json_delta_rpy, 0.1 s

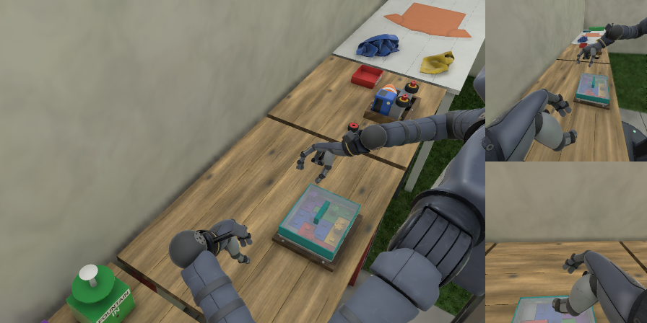R 473 -86 202, 11 56 -82, 98 -19 1, 59, tips 15 10 124, 24 84 126, 6 84 125, -10 41 64, -22 40 58. L 401 301 264, -39 -37 -84, -69 73 0, 34, tips 15 -22 124, 24 -71 125, 6 -71 125, -10 -41 65, -21 -39 60. Base. Camera 50 727 1054, 48 -56 -67, -75 -67 2

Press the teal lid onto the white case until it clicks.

{"right": {"position": {"x": 16.8, "y": -3.3, "z": 0.1}, "rotation": {"roll": 0.1, "pitch": 0.1, "yaw": -3.8}, "grip": 0.63}}
